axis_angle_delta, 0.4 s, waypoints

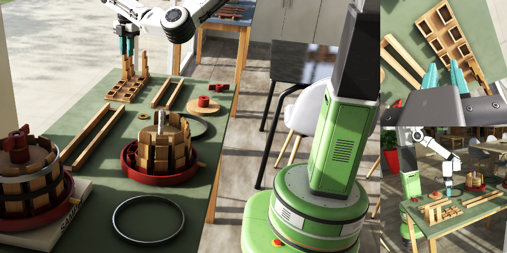R 792 -6 179, -1 0 -100, 93 -36 -1, 24. Base. Camera 291 1507 692, 13 -88 -47, -98 -18 7

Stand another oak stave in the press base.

position: 5.0 -12.0 -2.1; rotation: 0.00 -0.02 1.00 21.2
base: 0.0 0.0 0.0
